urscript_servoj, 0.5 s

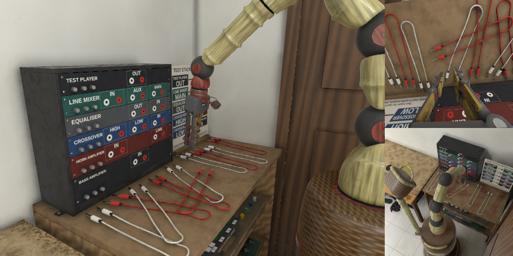R joints 22 9 27 95 -2 40 5, 571 -218 147, 13 -7 -99, 43 90 -1, 25. Torso joints 139. Base. Camera 396 724 461, 18 -95 -27, -98 -18 0
servoj([0.3756, 0.1573, 0.4720, 1.6659, -0.0298, 0.6903, 0.0903])
rq_move(207)
set_torso([0.139])
set_base([0.000, 0.000, 0.0000])

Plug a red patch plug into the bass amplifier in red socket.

servoj([0.2127, 0.3280, 0.4799, 1.5154, -0.1065, 0.6308, 0.4086])
